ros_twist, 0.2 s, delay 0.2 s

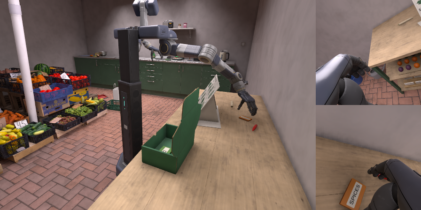R 347 -715 64, 0 1 -100, -15 -99 -1, 95, tips 15 -9 124, 21 100 126, 4 102 125, -12 103 122, -27 100 104. L 356 205 342, 13 -13 -98, -69 69 -19, 75, tips 15 -2 125, 21 -91 126, 4 -91 125, -12 -92 122, -27 -93 108. Base. Camera -847 -1105 503, 64 69 -34, 73 -68 1

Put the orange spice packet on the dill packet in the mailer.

right_twist: {linear: {x: 0.004, y: -0.014, z: -0.078}, angular: {x: 0.04, y: 0.55, z: 0.17}}
right_gripper: {position: 0.095}
right_thumb: {thumb_x: 0.000, thumb_y: 0.000, thumb_z: 0.000}
right_index: {index_x: 0.000, index_y: 0.000, index_z: 0.000}
right_middle: {middle_x: 0.000, middle_y: 0.000, middle_z: 0.000}
right_ring: {ring_x: 0.000, ring_y: 0.000, ring_z: 0.000}
right_little: {little_x: 0.000, little_y: 0.000, little_z: 0.000}
left_twist: {linear: {x: -0.002, y: 0.002, z: 0.000}, angular: {x: 0.00, y: 0.00, z: 0.00}}
left_gripper: {position: 0.075}
left_thumb: {thumb_x: 0.000, thumb_y: 0.000, thumb_z: 0.000}
left_index: {index_x: 0.000, index_y: 0.000, index_z: 0.000}
left_middle: {middle_x: 0.000, middle_y: 0.000, middle_z: 0.000}
left_ring: {ring_x: 0.000, ring_y: 0.000, ring_z: 0.000}
left_little: {little_x: 0.000, little_y: 0.000, little_z: 0.000}
cmd_vel: {linear: {x: 0.000, y: 0.000}, angular: {z: 0.00}}
